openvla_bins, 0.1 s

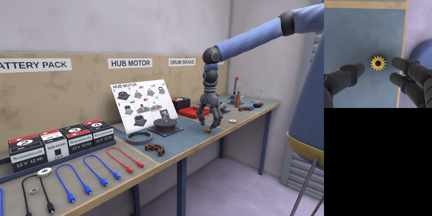R 255 87 970, 2 97 26, 64 19 -75, 43, tips 0 -34 176, 15 32 178, -15 32 178. Base. Camera 386, -2 -97 -25

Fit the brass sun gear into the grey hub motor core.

128 135 130 128 128 128 73 128 128 128 128 128 128 128 128 128 128 128 128
